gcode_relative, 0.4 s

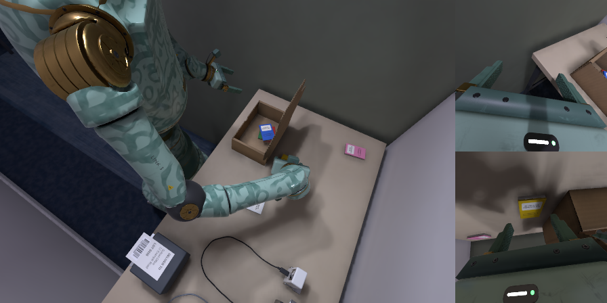R 483 -219 49, 27 62 -74, -92 39 0, 77. L 336 183 71, 84 15 -53, 18 -98 1, 110. Base. Camera 227 -551 765, 5 49 -87, 99 -10 1

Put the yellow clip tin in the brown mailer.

T1 G91 G1 X4.4 Y16.1 Z-25.8 A-0.4 B0.0 C0.0 S76.8
